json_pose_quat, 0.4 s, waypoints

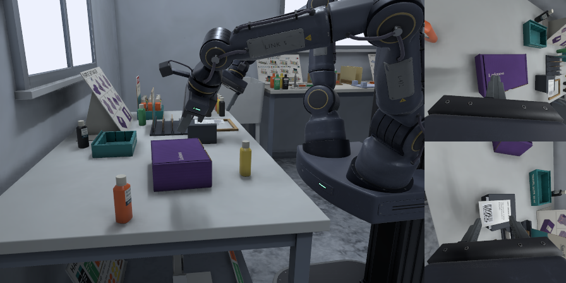R 395 -371 142, 51 20 -84, 86 -10 50, 63. L 590 110 168, 30 -50 -81, -17 -87 47, 0. Base. Camera 663 909 353, -17 -95 -27, -98 18 0
{"right": {"position": [0.395, -0.371, 0.142], "rotation": [0.109, 0.691, 0.663, 0.265], "gripper": 0.063}, "left": {"position": [0.590, 0.110, 0.168], "rotation": [0.254, 0.952, -0.045, 0.168], "gripper": 0.000}, "base": [0.000, 0.000, 0.000]}

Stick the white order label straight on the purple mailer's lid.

{"right": {"position": [0.404, -0.365, 0.094]}}
